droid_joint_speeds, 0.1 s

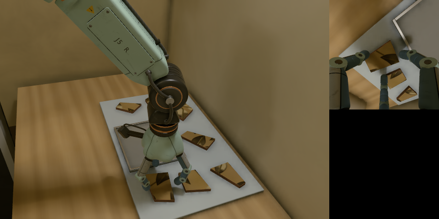R joints 17 28 104 5 39 -38, 448 -146 46, 0 0 -100, 95 30 0, 70, tips 0 -43 147, 38 22 147, -37 21 146. Torso joints 224. Base. Camera 218 -543 580, 40 70 -59, 88 -46 6

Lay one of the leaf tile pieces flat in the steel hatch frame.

[0.00, 0.04, 0.01, 0.00, -0.04, 0.00, 0.51, 0.000, 0.000, 0.000, 0.000, 0.000, 0.000, 0.000, 0.000, 0.000, 0.000, 0.000, 0.000, 0.00]
